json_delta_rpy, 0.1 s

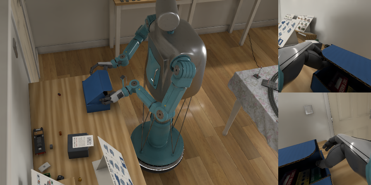R 448 -207 104, 65 57 -50, 74 -63 24, 50, tips 15 14 124, 21 79 125, 4 79 126. L 451 18 99, 78 -37 -50, -52 -83 -20, 0, tips 19 -39 124, 22 -57 127, 4 -51 125. Base. Camera 689 1256 1453, -25 -66 -71, -95 29 7

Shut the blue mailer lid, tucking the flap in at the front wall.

{"right": {"position": {"x": -4.6, "y": -9.0, "z": 3.7}, "rotation": {"roll": -1.4, "pitch": 1.1, "yaw": 2.7}}, "left": {"grip": 0.01}}
